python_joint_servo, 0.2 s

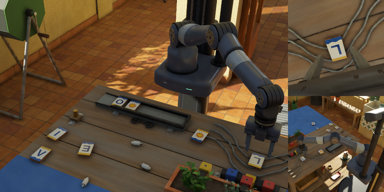R joints -45 72 23 0 84 -135, 530 481 55, 0 1 -100, 0 100 1, 65. Torso joints 444. Base. Camera 1623 590 962, -74 -38 -56, -45 89 0
arm.servo_j([-0.794, 1.259, 0.401, 0.006, 1.473, -2.351])
arm.gripper.move(0.065)
torso.move(0.444)
base.move(0.000, 0.000, 0.000)

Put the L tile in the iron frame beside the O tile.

arm.servo_j([-0.795, 1.258, 0.406, 0.004, 1.465, -2.350])
